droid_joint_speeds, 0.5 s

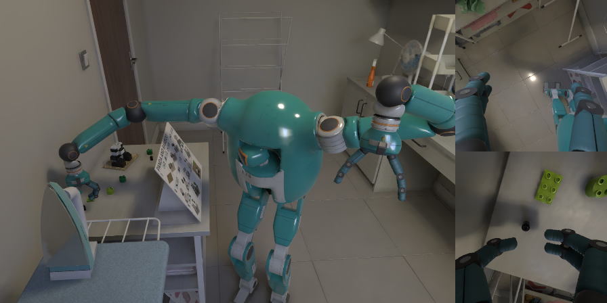R joints 57 89 -57 59 -76 72 14, 442 -650 798, 0 1 -100, -85 52 1, 39, tips 0 -29 129, 12 27 130, -12 27 130. L joints 85 114 -28 117 -62 102 -52, 359 379 1152, 22 0 -97, 0 -100 0, 126, tips 0 75 145, 12 -74 147, -12 -74 147. Torso joints 431. Base. Camera 1090 358 1618, -77 -40 -49, -45 89 -1

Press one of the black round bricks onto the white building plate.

[0.03, -0.15, -0.01, -0.26, -0.03, 0.01, -0.14, 0.78, 0.000, 0.014, 0.000, 0.000, -0.007, 0.000, 0.000, -0.009, 0.000, 0.00, 0.00, 0.00, 0.00, 0.00, 0.00, 0.00, 0.00, 0.000, 0.000, 0.000, 0.000, 0.000, 0.000, 0.000, 0.000, 0.000, 0.000, 0.000, 0.000, 0.000]
